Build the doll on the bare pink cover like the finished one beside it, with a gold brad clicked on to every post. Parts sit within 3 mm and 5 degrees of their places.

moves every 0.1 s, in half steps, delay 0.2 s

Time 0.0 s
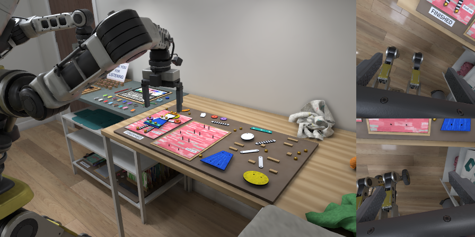C524 R485583454500600500590500456110e474517383 L412567506500600500590500457110e341523517

hold
R500506500 L500506500
R500520500e500518500 L500520500e500518500
R500536500e500536500 L500536500e500536500
R500544500e500544500 L500544500e500544500
R500538500e500542500 L500538500e500540500
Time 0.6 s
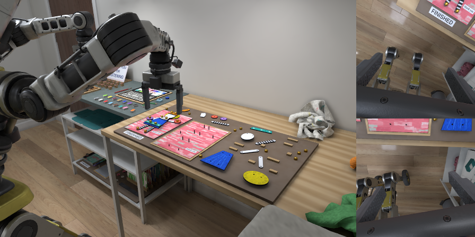C524 R484586454500600500590500456110e474518383 L412570506500600500590500457110e341524518

R500526500e498532500 L500528500e500532498
hold
hold
R500500500
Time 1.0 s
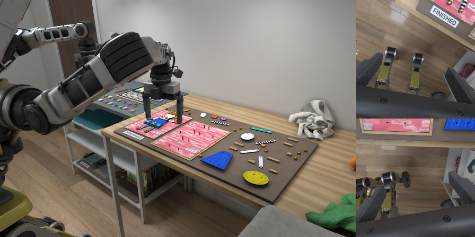C524 R485593454500600500590500456110e474527383 L412578506500600500590500457110e341533517

hold
hold
B500500499
B500500494
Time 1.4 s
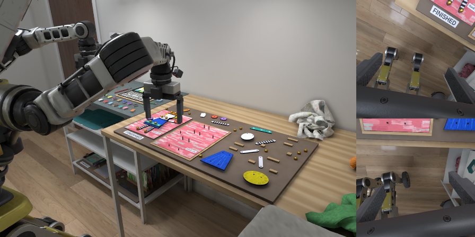C524 R485593454500600500590500456110e474527383 L412577506500600500590500457110e342533517

B500500485
L500500500 B500500474
R500500498 B500500465
B500500456
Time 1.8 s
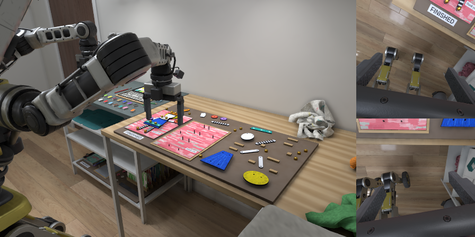C524 R485593450500600500589500454110e473527381 L415577505500600500589500454110e343533518

L502500498 B500500448
R502500498 B500500441
B500500434
B500500429
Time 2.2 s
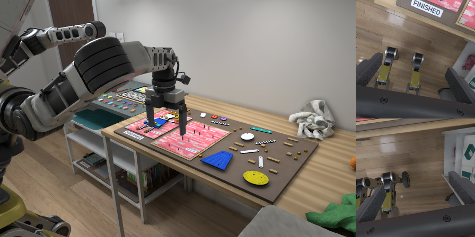C524 R488593432500600500581500442110e467527367 L426577496500600500581500442110e356533519

B500500425
B500500422
B500500419
B500500418
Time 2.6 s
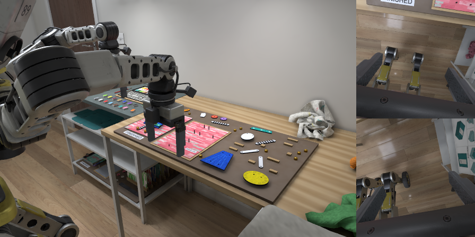C524 R488593404500600500567500426110e454527345 L441577480500600500567500426110e377533517

B500500419
B500500421
B500500423
B500500427
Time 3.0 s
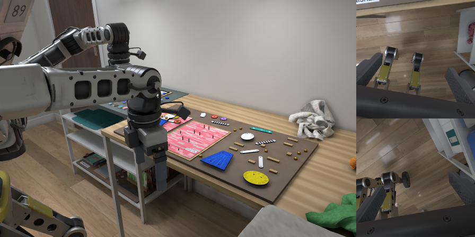C524 R480593373500600500547500412110e433527324 L453577458500600500547500412110e400533510

B500500433
B500500439
B500500446
B500500454
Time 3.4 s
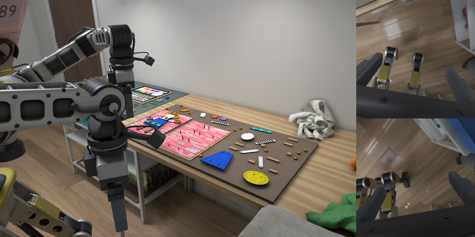C524 R467593348500600500527500404110e410527311 L459577438500600500527500404110e419533499

B500500462
R500500502 L500500502 B500500471
B500500481
B500500491
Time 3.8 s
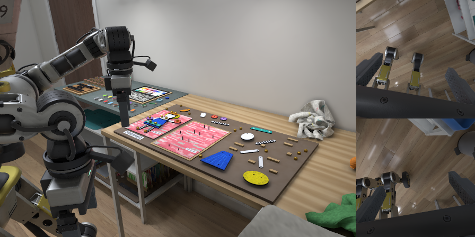C524 R457593335500600500514500401110e394527304 L460577424500600500514500401110e429533490

R502500502 L500500502 B504500498
B514500500
B526500500
B539500500
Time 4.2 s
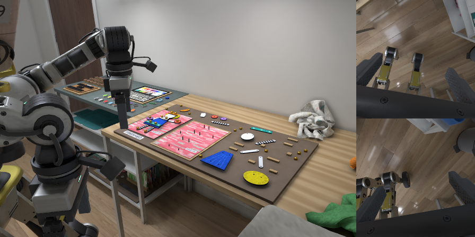C524 R457593333500600500512500401110e392527304 L462577422500600500512500401110e434533488

B549500499
B557500499
B561500499
B564500499
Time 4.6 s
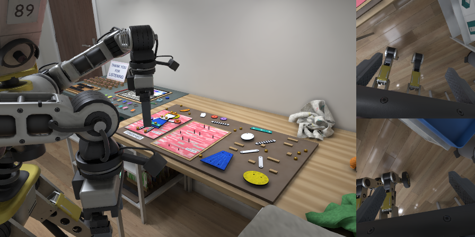C524 R477593335500600500511500401110e412527306 L482577424500600500511500401110e454533490

B564500499
B562500499
B557500499
B550500499
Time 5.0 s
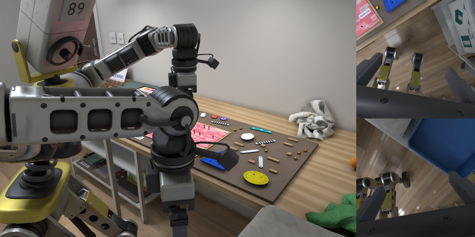C524 R501593338500600500511500401110e432527308 L507577427500600500511500401110e475533492

B540500499
B529500500
B516500500
B506500502
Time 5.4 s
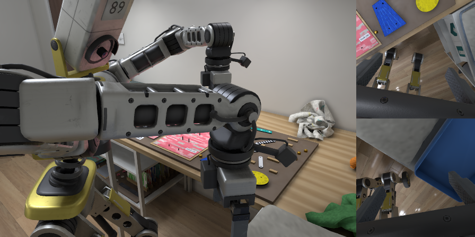C524 R522593340500600500511500401110e457527311 L528577429500600500511500401110e500533495

B503500509
B507500522
B513500535
R503502504 L503502504 B518501546
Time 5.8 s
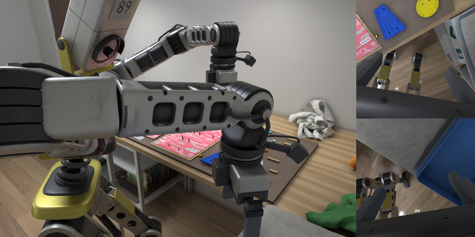C524 R525593342500600500513500401110e460527312 L530577431500600500513500401110e501533496

B522501556
B525501565
R502500502 B527502571
L500500502 B529502575
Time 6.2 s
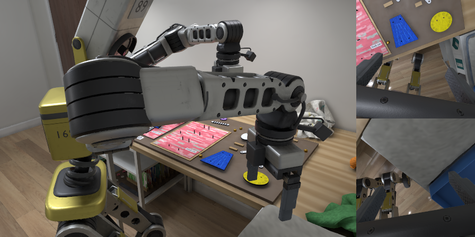C524 R545593359500600500527500404110e481527318 L536577448500600500527500404110e498533506

B529502577
B529502577
B528502574
B526502569
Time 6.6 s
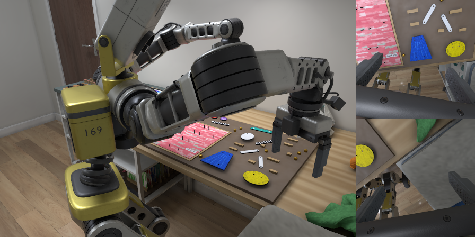C524 R573593394500600500551500414110e525527341 L541577478500600500551500414110e488533526

B523501561
B519501552
B516501542
L500500498 B511501530
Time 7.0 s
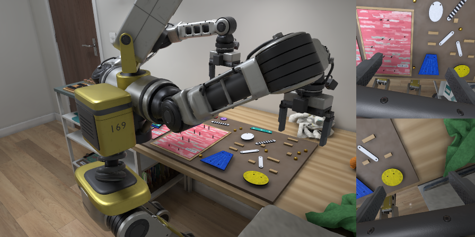C524 R585593421500600500565500424110e545527358 L540577498500600500565500424110e481533536

R500500498 B506500517
R499500494 L501500496
hold
hold
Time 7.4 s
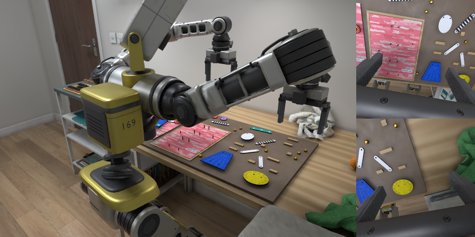C524 R590593434500600500570500429110e556527371 L538577508500600500571500429110e475533541

hold
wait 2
R501502496
R500504492502502502500
R500506490502504502500
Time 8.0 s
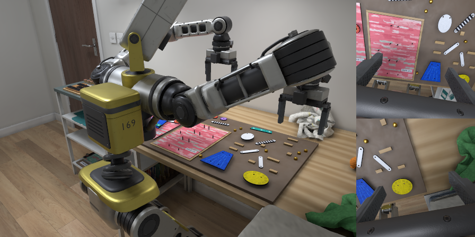C524 R589593433500600500570500429110e556527370 L539577507500600500570500429110e476533541

R502508487502506502500
R501510484504506501500
R500512482507506503500
R500516482507506505500e495530475
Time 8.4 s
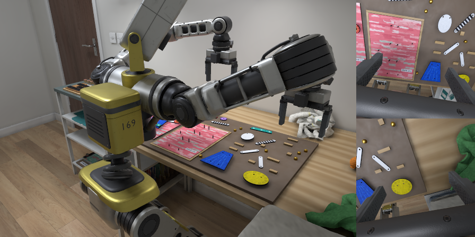C524 R590594431499600502568502427110e555529368 L539577507500600500570500429110e476533541

R499520484507506505500e497536474
R495526487507504507500e497540474
R492528491507504507500e500542478
R489530496509502506500e502548481
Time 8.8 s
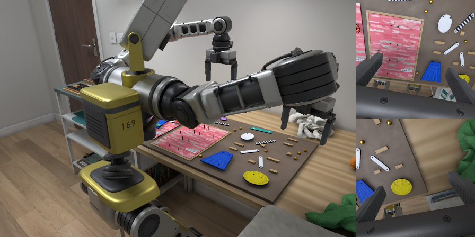C524 R590598427496600507565508424110e554536362 L539577507500600500570500429110e476533541

R486534503510500508500e502550481
R484536511510498508500e508552488
R482536520510494508500e513554495
R479534527510492508500e517550503
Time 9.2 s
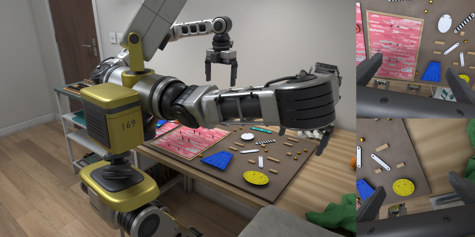C524 R587604426491599514563517424110e554545357 L539577507500600500570500429110e476533541

R476532533508490509500e520552506
R475530540507486507500e525550513
R474526546507484505500e528544517
R475522548504482501500e529536525
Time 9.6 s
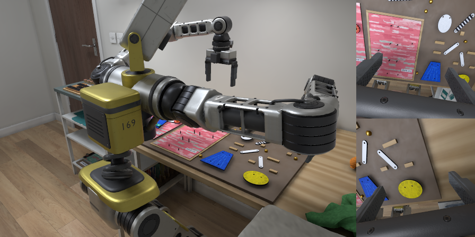C524 R583612432484597520566526429110e557557357 L539577507500600500570500429110e476533541

R475520548502480500500
R474516546502478500500
R474510546502478498500e530514537 Le502500500
R478506543499478494500e532504538
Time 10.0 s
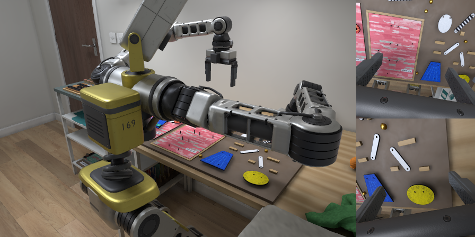C524 R577617442479596521574529440110e564565363 L539578507500600500570500429110e476533541

R480504543496476491500e533494544 Le500500500
R483504536494476491500e531492541
R487500527494480489500e524486536 Le498500500
R490500522493482487500e519482533
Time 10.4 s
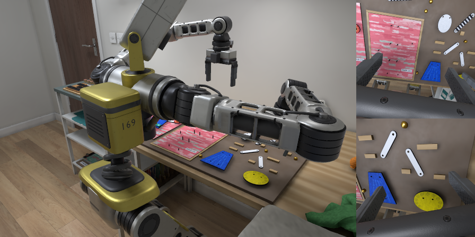C524 R572619452480597515585525454110e572566373 L539578507500600500570500429110e476533541

R495496517493484487500e516478531 Le500498500
R499496515493484487500e514478528
R502496510493486487500e511478524
R503496505494488489500e507474525
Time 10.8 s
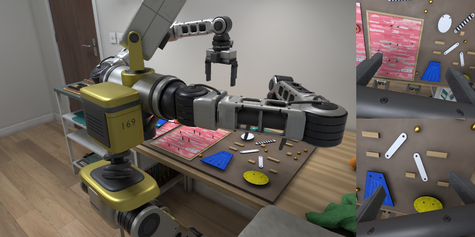C524 R570618456486599509592516464110e575563379 L539577507500600500570500429110e476533541

R503494504494490489500
R505494503494492491500e505482515
R505494503495494493500
R504498501497496495500e502484512
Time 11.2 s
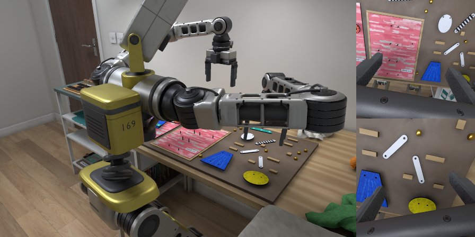C524 R571618458495600503596506473110e577559384 L538578507500600500570500429110e476534541

R504498499497498495500
R502498500
hold
hold
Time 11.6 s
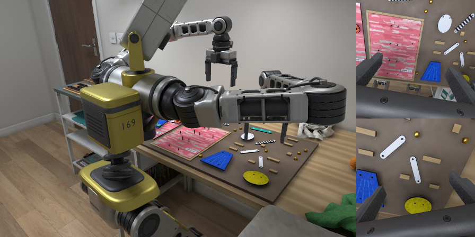C524 R572617458500600500597500476110e577555386 L539577507500600500570500429110e476533541

R500504500500500500485 L497504505500504500497
R500512500500500500460 L490512512500510500482
R500526500500500500460 L475530529500522500500
R500536500500500500460 L462546546500534500479
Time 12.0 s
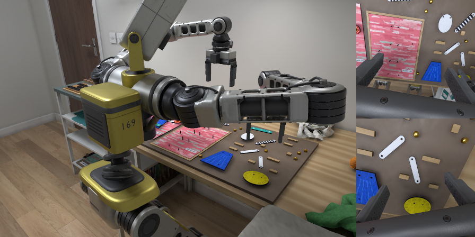C524 R572617458500600500597500476081e577555386 L538578508500600500569500427094e475533541

R500540502500500500471 L451560561500544500500
R500536502 L444566566500550500480
R500524500 L441570571500552500500
R500512500 L441570571500552500480e426544547
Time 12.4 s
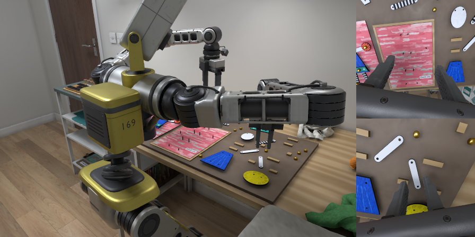C524 R572626458500600500597500476027e578558388 L528591520500600500542500409051e464542554

L441570571500554500500e424542540
L440570569500554502496e425544533
L439572571500554502500e422546528
L441572571500554500500e424538519
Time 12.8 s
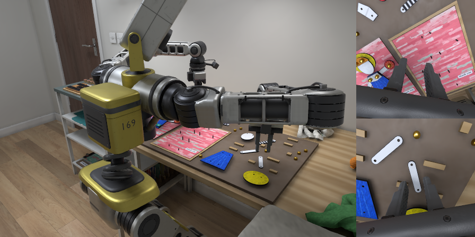C524 R572627458500600500597500476027e578559388 L515606535500600500504500400027e448552563

Re500494498 L442568569500552500500
L444566566502550500500
L452556556502544500500
L462544544500534500500
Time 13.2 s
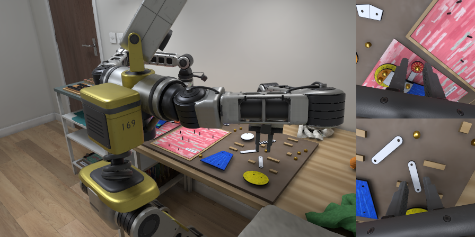C524 R572627458500600500597500476027e578558388 L503619548500600499470500404027e435558566

R500502498 L477526527500522502500
L491514514500512500500
L499504504
hold
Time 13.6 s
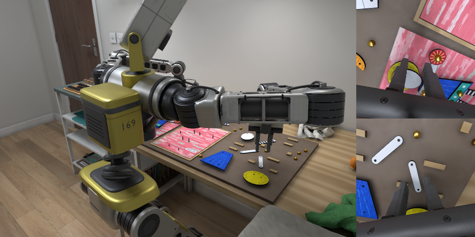C524 R572627458500600500597500476027e578558388 L496627556500600500450500413027e426563566

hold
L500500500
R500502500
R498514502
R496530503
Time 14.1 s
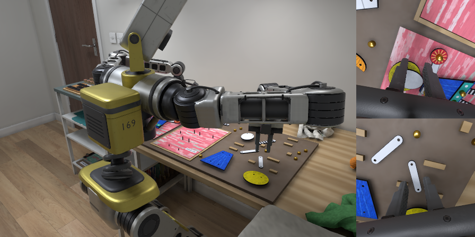C524 R572627458500600500597500476027e578558388 L496628557500600500449500414027e425564566

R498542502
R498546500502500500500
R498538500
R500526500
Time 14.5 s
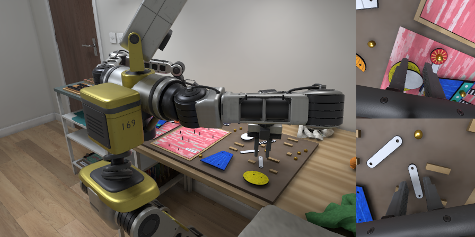C524 R571635458500600500597500476027e579560390 L496628557500600500449500414027e425564566

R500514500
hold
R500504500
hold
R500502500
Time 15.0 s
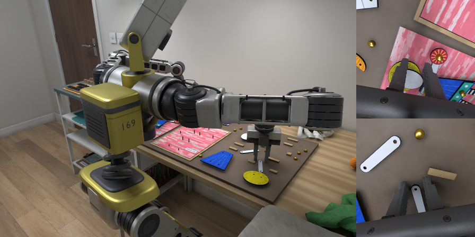C524 R571639458500600500597500476027e579561390 L496628557500600500449500414027e425564566

R500494500
R500484500
R500470500
R500466498
R499470496
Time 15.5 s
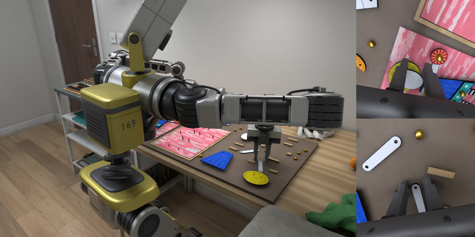C524 R571636458500600501597500476027e579561390 L496628557500600500449500414027e425564566

R496478489
R493486475
R490494461
R487502458
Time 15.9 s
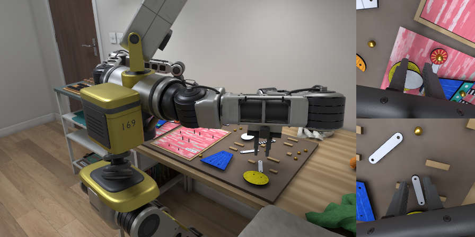C524 R570630456500600501597500476027e577560385 L496628557500600500449500414027e425564566

R488506462
R493504475
R495502487
hold
